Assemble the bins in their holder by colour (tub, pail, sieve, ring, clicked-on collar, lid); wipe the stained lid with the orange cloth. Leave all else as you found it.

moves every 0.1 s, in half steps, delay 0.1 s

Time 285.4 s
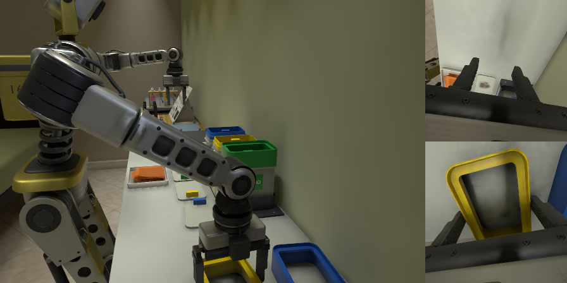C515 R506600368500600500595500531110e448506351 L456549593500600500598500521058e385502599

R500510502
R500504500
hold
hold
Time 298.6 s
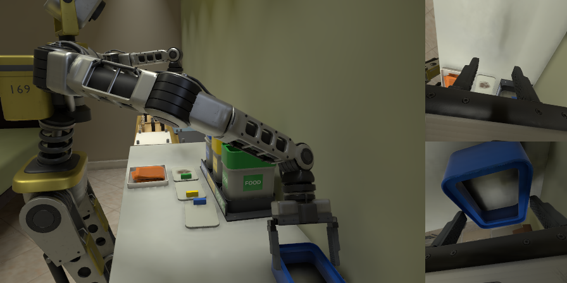C515 R544599377505589454599500511110e480517387 L456549593500600500598500521058e385502599

R500524500
hold
R500502500
hold
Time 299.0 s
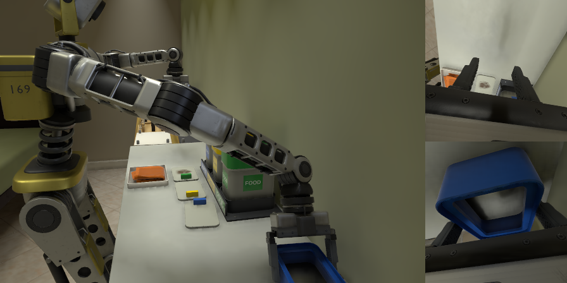C515 R544604377505589454599500511110e480519388 L456549593500600500598500521058e385502599

hold
R500500500500500500484
hold
hold
hold
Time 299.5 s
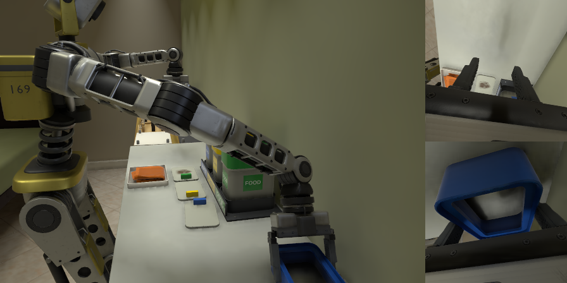C515 R544603377505589454599500511104e481519388 L456549593500600500598500521058e385502599

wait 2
R500486504500498500500
R499470510500494500500
R495448528500486500500
R493430546500476500500
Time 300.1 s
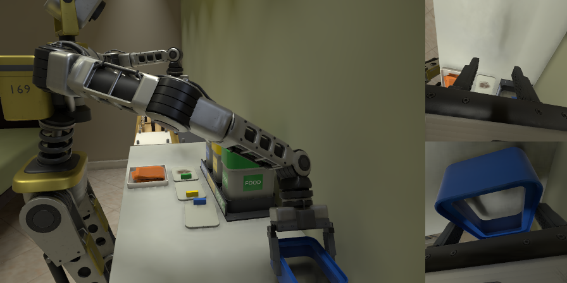C515 R544599379507588454599500515104e480516386 L456549593500600500598500521058e385502599

R492418555500472500500
R490414559500470500500e491442475
R489414563500470500500
R489416565500470500500
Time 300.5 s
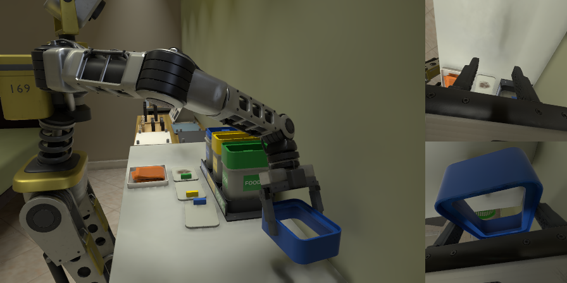C515 R542581392518588457593499537104e478504379 L456549593500600500598500521058e385502599

R487420569500470502500
R486424573500468502500
R485434581500468500500
R483442589500470500500
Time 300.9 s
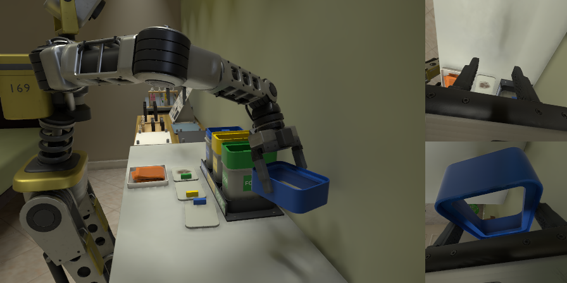C515 R539563407527588462582500558104e477496378 L456549593500600500598500521058e385502599

R480452594500470500500
R480460598500470500500
R479466600500468500500e517476544
R477472602500468500500
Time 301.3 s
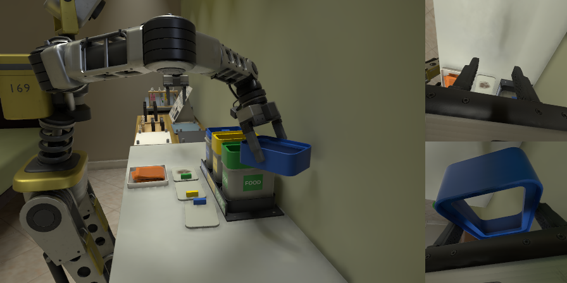C515 R534552431536588470563500577104e480489386 L456549593500600500598500521058e385502599

R477478604500470500500
R477482604500470502500
R477488604502468502500
R477490606502468500500
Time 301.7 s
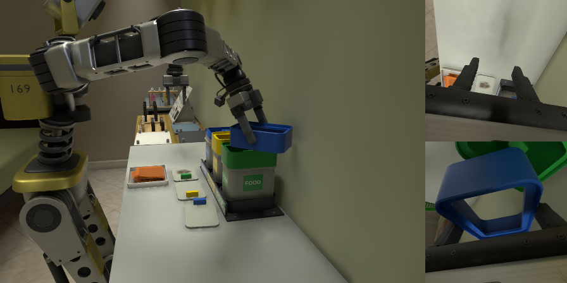C515 R529548455542589480543500590104e484487398 L456549593500600500598500521058e385502599

R475494606500470500500
R475498608500470500500
R475500608502468500500
R475500606502468500500
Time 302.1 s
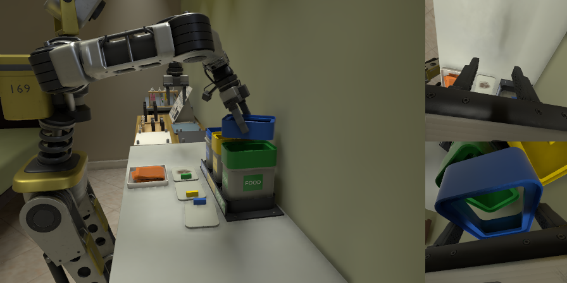C515 R524547479545589490521500598104e487487414 L456549593500600500598500521058e385502599

R475502606500470500500e498500576
R475504608500470498500e494500578
R475504608502468498500
R473506606502468500500
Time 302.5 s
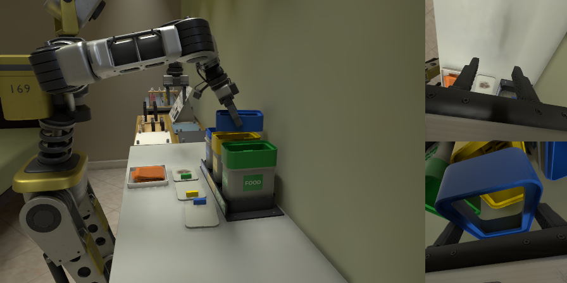C515 R518548502546589501497500600104e486487431 L456549593500600500598500521058e385502599

R475508606500472500500
R475512606500476500500
R474518598500484500500
R477520586
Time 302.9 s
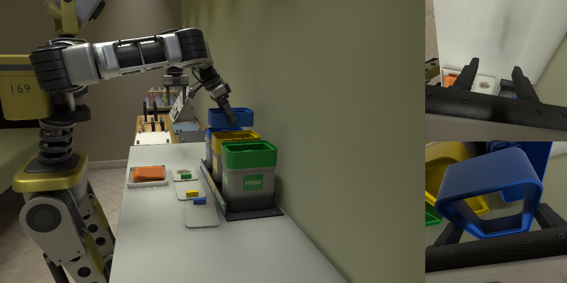C515 R513550523545589509480500598104e482490445 L456549593500600500598500521058e385502599

R486522559
R493522529
R499514510
hold
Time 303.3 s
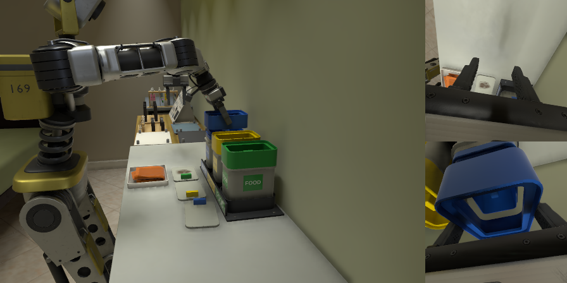C515 R510555534545589510479500598104e476495458 L456549593500600500598500521058e385502599

hold
hold
R500506498
R500512498
R500520498
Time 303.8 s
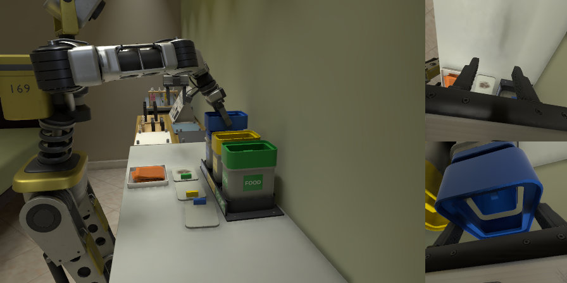C515 R510557534545589510479500598104e476496458 L456549593500600500598500521058e385502599

R500522498
R500524500
R500524500
R500526500
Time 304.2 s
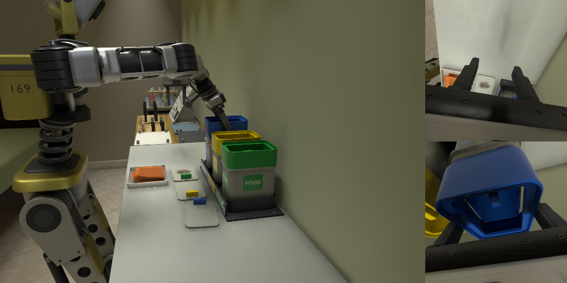C515 R510561534545589510479500598104e476498458 L456549593500600500598500521058e385502599

R500526500
R500522500
R500518500
R500510500
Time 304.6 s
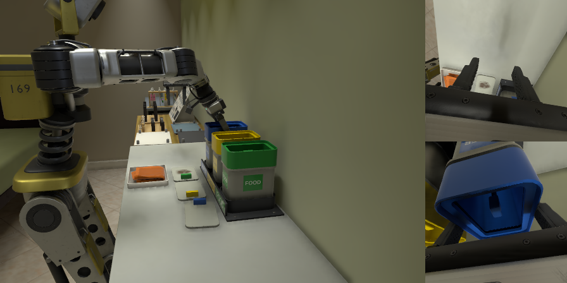C515 R510567534545589509479500598104e476502459 L456549593500600500598500521058e385502599

hold
hold
R500508502
R500516502
R500526500
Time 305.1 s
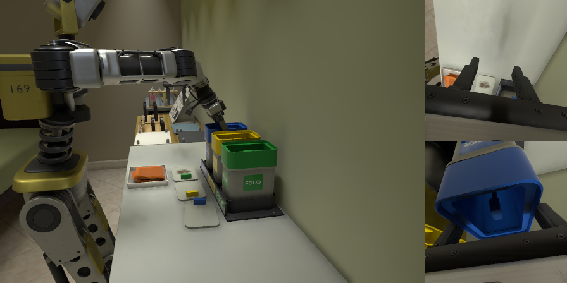C515 R510567534546588510479500598104e475502459 L456548593500600500598500521058e385502599

R500536500
R500544502
R500550502
R500550502
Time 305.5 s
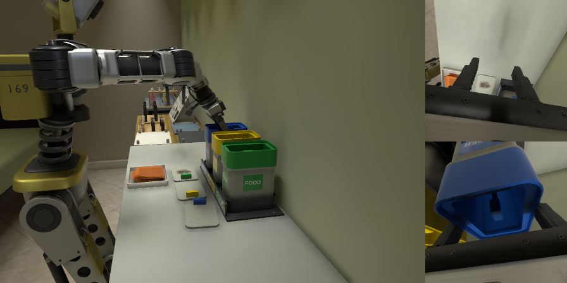C515 R510568533547588510479500598105e475503459 L456548593500600500598500521058e385502599

R500550502500500504500
hold
hold
R498538502
R498528502
